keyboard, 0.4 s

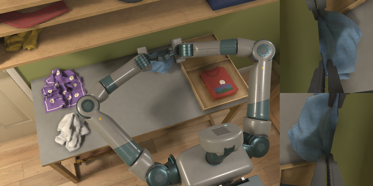R 166 1150 936, -23 76 61, -23 -65 72, 4. L 38 1152 898, 14 71 69, 23 66 -72, 7. Base. Camera 2191, -1 87 49, 100 1 0

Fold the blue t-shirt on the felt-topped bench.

R> a59 f23 w32 i2 j1 x1 L> a59 f24 w32 i1 j1 x7
